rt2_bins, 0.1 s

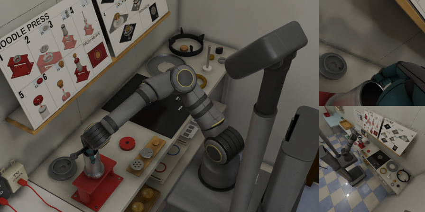R 453 214 204, 0 0 -100, 82 -58 0, 51, tips 14 5 104, 18 68 106, 3 68 105. Base. Camera -151 801 1186, 36 -63 -69, -87 -49 0

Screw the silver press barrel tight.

0 127 129 128 128 128 165 87 128 127 128 128 128 128 128 128 128 128 128 128
